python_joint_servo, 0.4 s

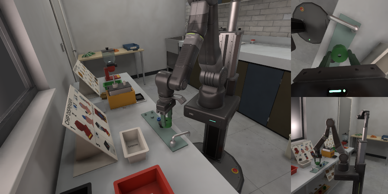R joints 5 30 114 0 35 -100, 397 -97 91, 0 0 -100, 100 8 0, 52. Torso joints 481. Base. Camera 923 271 564, -65 -61 -45, -65 75 -9
arm.servo_j([0.093, 0.531, 1.991, -0.002, 0.615, -1.742])
arm.gripper.move(0.052)
torso.move(0.481)
base.move(0.000, 0.000, 0.000)

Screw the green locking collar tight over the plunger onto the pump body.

arm.servo_j([0.305, 0.426, 1.901, -0.001, 0.812, -1.962])
arm.gripper.move(0.042)
